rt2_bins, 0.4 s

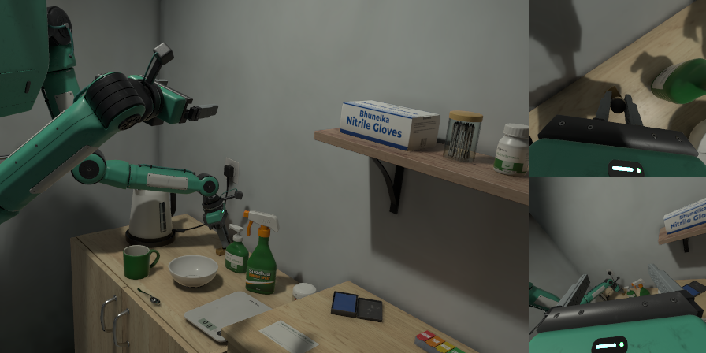R 630 -108 618, 18 98 -7, 94 -19 -27, 110. L 541 510 43, 35 6 -93, 16 -99 0, 24. Camera 1009 -1068 779, -21 93 -29, 97 24 7

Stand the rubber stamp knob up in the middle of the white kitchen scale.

0 128 128 128 128 128 128 0 128 126 158 128 128 126 255
